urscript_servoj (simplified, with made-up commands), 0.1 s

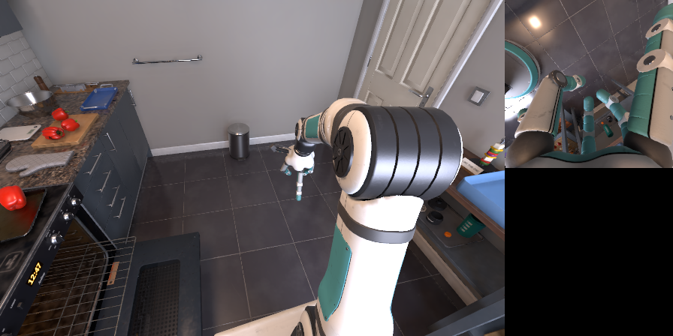R joints 19 13 111 2 37 68, 593 -173 1098, 33 -9 -94, 2 -99 10, 28, tips 0 -22 147, 111 -36 131, 13 17 146, -13 17 146, -111 -36 131. Torso joints 723. Base. Head -16 41. Camera 24 162 1678, 72 -21 -66, -28 -96 0
servoj([0.3246, 0.2191, 1.9382, 0.0366, 0.6373, 1.1793])
rq_move(210)
set_thumb([0.000, -0.022, 0.147])
set_index([0.111, -0.036, 0.131])
set_middle([0.013, 0.017, 0.146])
set_ring([-0.013, 0.017, 0.146])
set_little([-0.111, -0.036, 0.131])
set_torso([0.723])
set_base([0.000, 0.000, 0.0000])
set_head([-0.2789, 0.7219])

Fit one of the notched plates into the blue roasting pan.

servoj([0.3249, 0.2168, 1.9405, 0.0373, 0.6364, 1.1785])
set_thumb([0.000, -0.022, 0.146])
set_index([0.113, -0.036, 0.129])
set_middle([0.013, 0.018, 0.146])
set_ring([-0.013, 0.018, 0.146])
set_little([-0.113, -0.036, 0.129])
set_base([0.031, -0.019, 0.0263])
